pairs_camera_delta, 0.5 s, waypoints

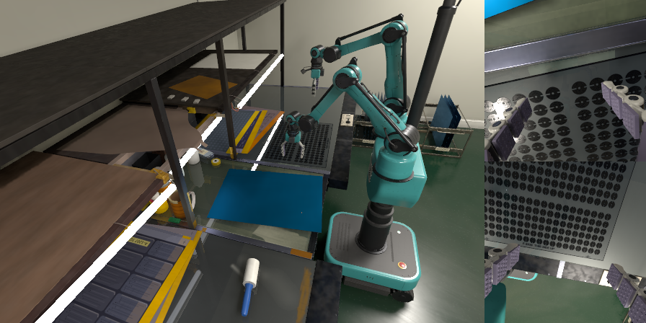R 467 -441 1745, 9 81 58, 35 -57 74, 116. L 311 -39 1671, 9 81 58, -94 -12 32, 98. Camera 1013, -9 -81 -58

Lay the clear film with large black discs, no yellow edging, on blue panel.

R: position x=+0 y=+0 z=+0 rotation rx=+0.1 ry=+0.0 rz=+0.0 | L: position x=+3 y=+31 z=+21 rotation rx=+0.1 ry=-0.1 rz=-0.2
